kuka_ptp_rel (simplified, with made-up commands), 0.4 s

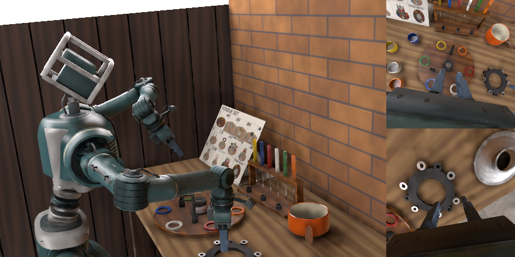R joints 104 86 -115 110 -92 81 -131, 366 -436 93, -2 0 -100, -43 -90 1, 50. L joints 108 5 -86 116 -101 98 -71, 364 -50 268, 52 0 -85, 0 -100 0, 26. Torso joints 379. Base. Camera -104 -1618 803, 31 91 -27, 94 -34 -8

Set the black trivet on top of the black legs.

R: PTP_REL {A1 -3.49, A2 -1.01, A3 -1.60, A4 -2.22, A5 -1.39, A6 -5.07, A7 -0.02}
L: PTP_REL {A1 -1.77, A2 18.07, A3 4.49, A4 9.42, A5 8.46, A6 0.70, A7 -8.11}
